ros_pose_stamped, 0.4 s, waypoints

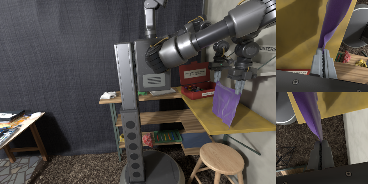R 471 -210 247, -1 0 -100, 100 2 -1, 3. L 465 2 247, 0 0 -100, -100 -3 0, 2. Base. Camera -5 -902 548, -5 93 -36, 100 2 -8
right_pose: {position: {x: 0.4705, y: -0.2104, z: 0.2468}, orientation: {x: -0.699, y: -0.715, z: 0.003, w: 0.001}}
right_gripper: {position: 0.0025}
left_pose: {position: {x: 0.4648, y: 0.0016, z: 0.2473}, orientation: {x: -0.716, y: 0.698, z: 0.002, w: 0.000}}
left_gripper: {position: 0.0020}
base: {forward: 0.0000, left: 0.0000, turn_left: 0.000}

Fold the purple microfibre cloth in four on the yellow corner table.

right_pose: {position: {x: 0.4777, y: -0.2099, z: 0.2312}, orientation: {x: -0.699, y: -0.715, z: 0.002, w: -0.001}}
right_gripper: {position: 0.0021}
left_pose: {position: {x: 0.4719, y: 0.0019, z: 0.2310}, orientation: {x: -0.717, y: 0.698, z: 0.002, w: 0.000}}
left_gripper: {position: 0.0031}
base: {forward: 0.0002, left: 0.0000, turn_left: 0.000}
